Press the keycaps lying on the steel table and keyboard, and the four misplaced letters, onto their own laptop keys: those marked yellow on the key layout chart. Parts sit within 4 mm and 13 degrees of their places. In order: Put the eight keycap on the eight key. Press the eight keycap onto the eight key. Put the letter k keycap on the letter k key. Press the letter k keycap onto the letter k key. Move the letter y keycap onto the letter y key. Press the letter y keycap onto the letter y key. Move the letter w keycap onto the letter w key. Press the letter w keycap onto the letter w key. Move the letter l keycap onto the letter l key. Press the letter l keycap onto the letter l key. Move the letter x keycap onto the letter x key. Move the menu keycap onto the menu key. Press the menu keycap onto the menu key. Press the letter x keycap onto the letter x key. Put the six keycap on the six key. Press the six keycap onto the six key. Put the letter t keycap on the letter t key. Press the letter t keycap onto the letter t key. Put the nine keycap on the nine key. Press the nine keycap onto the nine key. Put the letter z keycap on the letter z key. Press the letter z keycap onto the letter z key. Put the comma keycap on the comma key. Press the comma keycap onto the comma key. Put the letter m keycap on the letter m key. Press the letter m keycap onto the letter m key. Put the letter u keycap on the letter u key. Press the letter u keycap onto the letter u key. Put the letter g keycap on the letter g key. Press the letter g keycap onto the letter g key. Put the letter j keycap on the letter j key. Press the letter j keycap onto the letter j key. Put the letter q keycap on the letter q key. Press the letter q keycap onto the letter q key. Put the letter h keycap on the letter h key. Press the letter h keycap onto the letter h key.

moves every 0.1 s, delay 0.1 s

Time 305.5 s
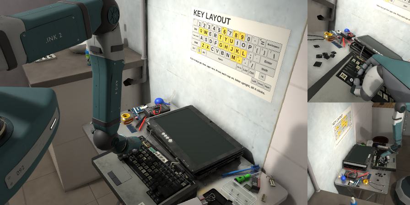C531 R476667432485596523578498562006t518531606i518560608m507543569e467530405

Ri500499500
Ri500499500
Rt500498500i500502500
Rt500495501i500505499
Rt499494501i499508500m500500501
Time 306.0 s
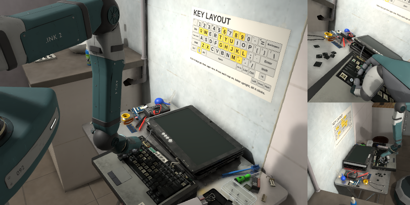C531 R476667432485596523578498562007t518530606i518561608m507543569e467530405

Rt499497500i499506500m500500503
Rm500500504
Rm500500504
hold
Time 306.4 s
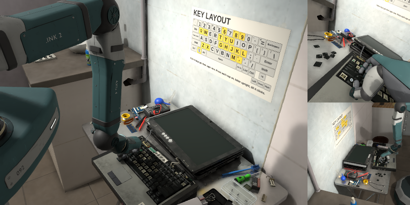C531 R476667432485596523578498562015t517526606i517567608m507543572e467530405

hold
R500498500m500500501
R500495500
R497494497498501502500
R492496493496502505500
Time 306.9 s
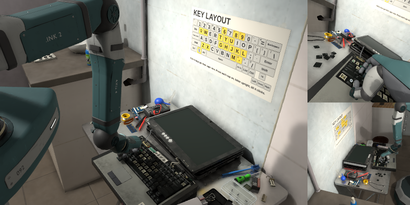C531 R476666432485596523578498562015t517526606i517568608m507543574e467529405

R492498493496502505500
hold
R499500499499500501500
hold
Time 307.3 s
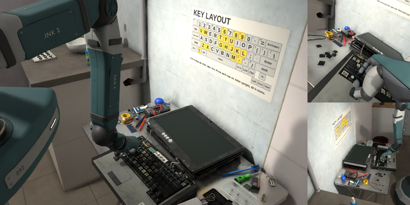C531 R473665429480596519580505560015t517526606i517568608m507543574e466526405

hold
hold
R503501502502499498500
R506502505504498496500
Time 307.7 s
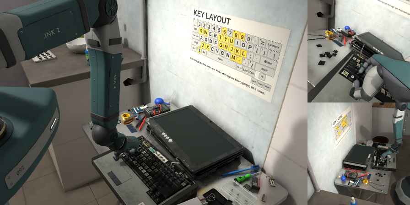C531 R473665430480596519579505560015t517526606i517568608m507543574e466526405

R507502505505498495500
R507502505505498495500
R505504503503499496500
R502505501
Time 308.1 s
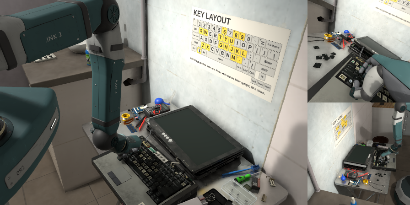C531 R476666432487596524578495563015t517526606i517568608m507543574e467530405

R501503501500500500500
R502501501
R502500501
R502500501t500500501
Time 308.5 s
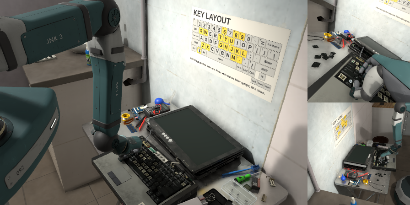C531 R477667433487596524578495563015t517526606i517568608m507543574e467531405

R502500502
R502500501
hold
R501500500
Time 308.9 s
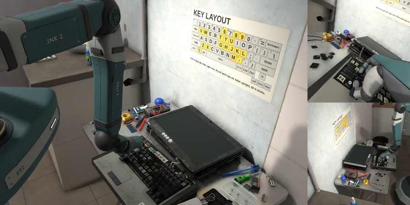C531 R478667433487596524578495563015t517526607i517568608m507543574e468531405

hold
hold
R499501499t500501499
R498501499
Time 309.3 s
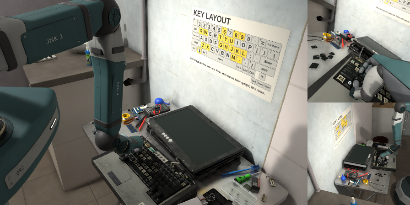C531 R478667433487596524578495562015t517525607i517568608m507543574e468531405

R497500498
R497499498
R497496497500500501500
R496494497498501502500
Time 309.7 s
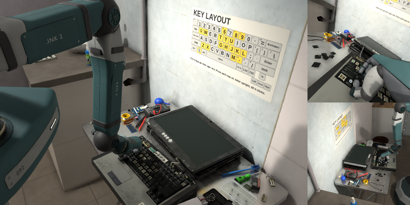C531 R476667432487596524578495563014t517527606i517568608m507543574e467531405

R494495495496502505500
R492498492494503507500
R494499495496502505500
hold
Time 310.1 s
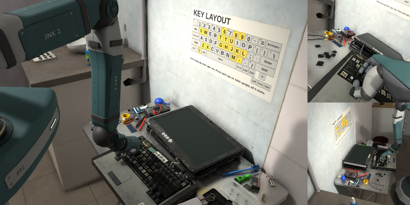C531 R474665430480596519580504560014t517527606i517568608m507543574e467527405

hold
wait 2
R498502499
R496505498
R496505499
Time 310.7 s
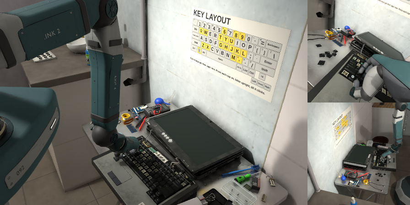C531 R473666429479596519580505560014t517527606i517568608m507543574e466527405

R498503500
R500501500
R500501500499500500500
R500501500
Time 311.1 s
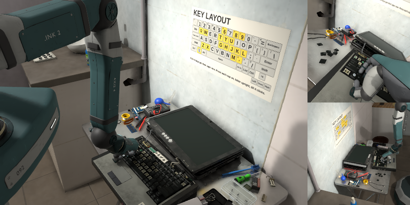C531 R472667429479596519580506560014t517527606i517567607m507543574e466528405

R500501500500500500500
hold
R500501500
Ri500501501
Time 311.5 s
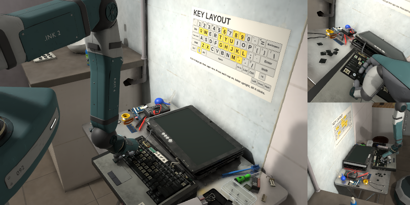C531 R472668429479596518580506560014t517527606i517567607m507543574e466528405

hold
hold
R500498500
R500496500
R502495501
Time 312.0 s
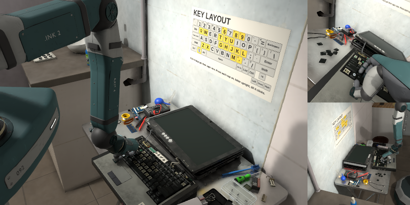C531 R472667429479596518580506560014t517527606i517568608m507543574e466528405

R504494501
hold
hold
hold
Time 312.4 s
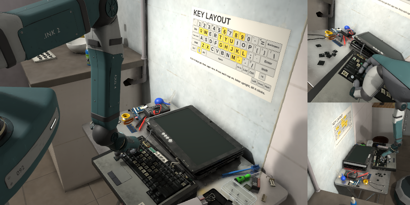C531 R473665429479596518580506560014t517527606i517568608m507543574e466526405

hold
hold
R493494518504499501500
R486489537507499501500i500500499
R483492544508498502500
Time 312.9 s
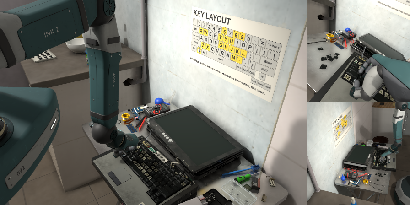C531 R471664435479595522579504561014t517527606i517568608m507543574e465526406

R482497545509498502500
R481499546509499503500
R481500546509499504500
R481501546509499504500
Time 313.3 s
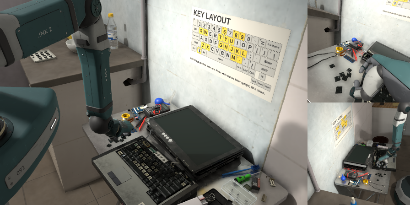C531 R463662456474591533578499563014t517527606i517568607m507543574e455527411

R481502545509499504500
R482509543509500504500
R484515539508500504500
R490511523
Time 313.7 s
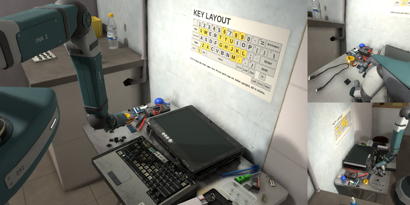C531 R455665476469584544577496563014t517527606i517568607m507543574e447535415

R497504507
R500500499501500500500
hold
hold
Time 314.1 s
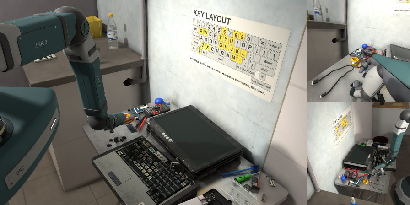C531 R454667479468583546577495563014t517527606i517568607m507543574e445541416

hold
hold
R498506501495496496500
R496512502491491493500
R495514503490489492500
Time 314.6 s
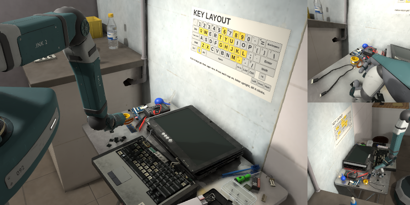C531 R453668479468585543576495565014t517527606i517568607m507543574e445541416

R495513502491490493500
R497511501495494496500
R499510500
hold
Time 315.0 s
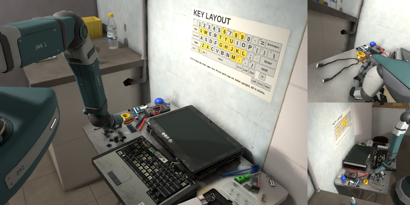C531 R451674480472592528566497575014t517527606i517568607m507543574e443544416

hold
R501502500t499499501
hold
Rt500504501i501496500
hold
Ri500496501
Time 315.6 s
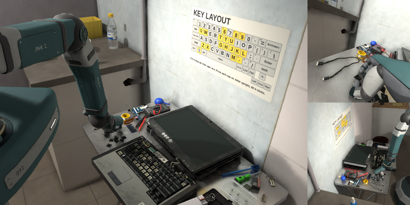C531 R451675480472592528566497575014t518527605i517568607m507543574e443545416

Ri500496501
Ri500495501
Rt499502501i500495500
Rt499503501i500494500
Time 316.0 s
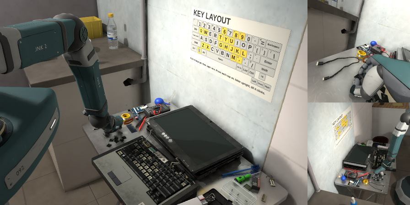C531 R452675480472592528566497575007t518531606i518562608m507543574e443545416

Rt499499500i500499499
Rt500501499i501497498m500500498
Rm500500497
Rt500503499i501496498m500500497
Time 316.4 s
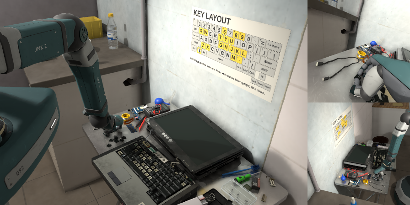C531 R452675480472592528566497575007t518530606i518560608m507543574e443545416

Rm500500497
R500502499499499499500t499502499m500500497
R500502500496495496500m500500497
R500502501494491493500
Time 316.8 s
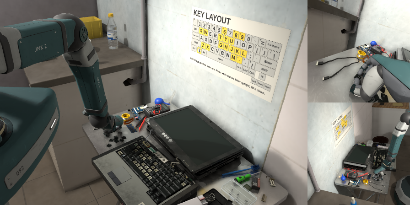C531 R452675480473592527565497576006t519531606i518561608m507543570e443545416

R499502501493489492500i500496499m500501498
R499502500493489492500
R499502500496493495500
R499502499498497498500
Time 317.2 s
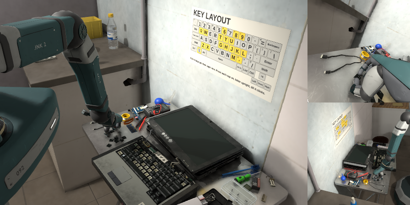C531 R452675480480597515553498585006t519531606i518560607m507544567e443543416

hold
hold
Ri500497500
Rt500501500i500499500
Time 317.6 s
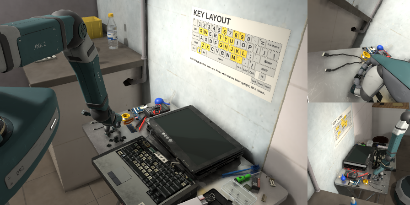C531 R452675480482597513551498586006t518531606i518560607m507544567e443543416

Rt500499500i500501500
Rt500496501i500503500
Rt499494501i499506500
Rt499493500i499507500m500499503
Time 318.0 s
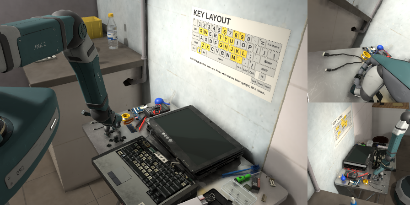C531 R452675480481597513550498586008t518530606i518562607m507544567e443543416

Rt498493501m500499505
Rt499494501m500500505
Rt499495501m500500504
hold
